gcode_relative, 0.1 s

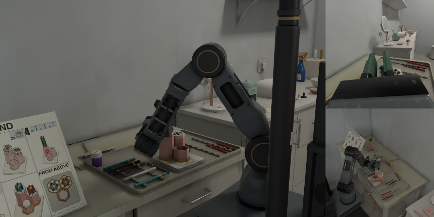R 453 6 185, 38 -89 24, -92 -39 1, 18. Base. Camera -386 956 537, 65 -72 -25, -75 -66 -2

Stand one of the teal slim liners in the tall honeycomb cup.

G91 G1 X0.0 Y0.0 Z0.0 A0.0 B0.0 C0.0 S19.8
